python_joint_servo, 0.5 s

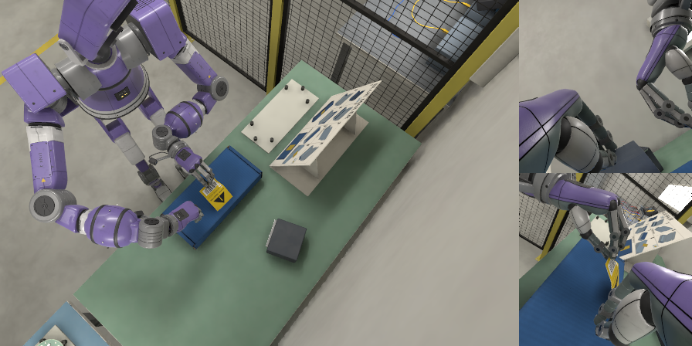R joints 89 37 -74 80 108 -66 -62, 514 -75 131, 0 7 -100, -7 99 7, 0, tips 15 42 124, 21 50 125, 4 49 124, -12 51 122. L joints 42 23 -70 121 -60 -86 75, 466 35 162, 79 13 -60, -59 -10 -80, 0, tips 15 -39 124, 21 -50 125, 4 -52 124, -12 -46 121. Torso joints 473. Base. Camera 869 -97 1349, -25 23 -94, 64 77 2
right.servo_j([1.551, 0.644, -1.289, 1.392, 1.880, -1.159, -1.076])
right.gripper.move(0.000)
right.move_thumb(0.015, 0.042, 0.124)
right.move_index(0.021, 0.050, 0.125)
right.move_middle(0.004, 0.049, 0.124)
right.move_ring(-0.012, 0.051, 0.122)
left.servo_j([0.740, 0.400, -1.218, 2.104, -1.044, -1.507, 1.315])
left.gripper.move(0.000)
left.move_thumb(0.015, -0.039, 0.124)
left.move_index(0.021, -0.050, 0.125)
left.move_middle(0.004, -0.052, 0.124)
left.move_ring(-0.012, -0.046, 0.121)
torso.move(0.473)
base.move(0.000, 0.000, 0.000)

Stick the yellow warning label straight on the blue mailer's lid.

right.move_thumb(0.016, 0.052, 0.120)
right.move_index(0.021, 0.044, 0.123)
right.move_middle(0.004, 0.048, 0.124)
right.move_ring(-0.012, 0.052, 0.122)
left.servo_j([0.728, 0.399, -1.226, 2.096, -1.060, -1.507, 1.327])
left.move_thumb(0.015, -0.043, 0.123)
left.move_index(0.020, -0.046, 0.124)
left.move_middle(0.004, -0.050, 0.123)
left.move_ring(-0.012, -0.047, 0.121)
